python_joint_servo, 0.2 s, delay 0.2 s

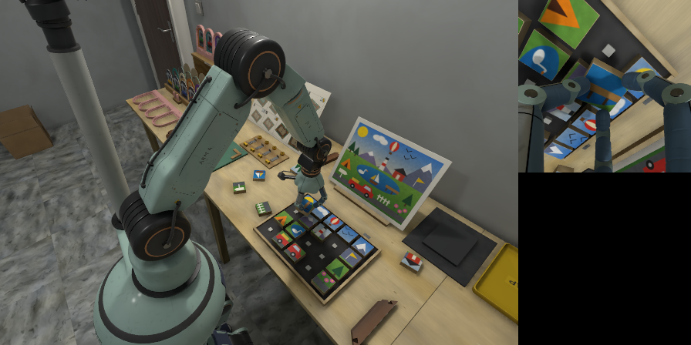R joints -3 31 113 -1 29 -13, 442 26 80, 0 0 -100, 96 29 0, 43, tips 0 -26 145, 28 13 147, -28 14 147. Torso joints 295. Base. Camera 0 -418 805, 36 63 -69, 85 -53 -4
arm.servo_j([-0.056, 0.545, 1.975, -0.011, 0.505, -0.225])
arm.gripper.move(0.043)
arm.move_thumb(0.000, -0.026, 0.145)
arm.move_index(0.028, 0.013, 0.147)
arm.move_middle(-0.028, 0.014, 0.147)
torso.move(0.295)
base.move(0.000, 0.000, 0.000)

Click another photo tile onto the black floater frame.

arm.servo_j([0.070, 0.516, 2.049, 0.025, 0.456, 0.205])
arm.gripper.move(0.028)
arm.move_thumb(0.000, -0.021, 0.144)
arm.move_index(0.015, 0.008, 0.143)
arm.move_middle(-0.015, 0.009, 0.143)
